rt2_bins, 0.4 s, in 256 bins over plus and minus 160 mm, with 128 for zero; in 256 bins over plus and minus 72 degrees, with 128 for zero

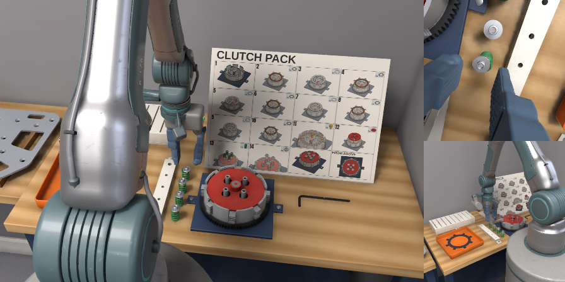R 452 134 69, 0 0 -100, -30 96 0, 34. Camera -203 -259 754, 70 33 -64, 43 -90 0

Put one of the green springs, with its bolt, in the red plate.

0 128 127 103 128 128 128 158
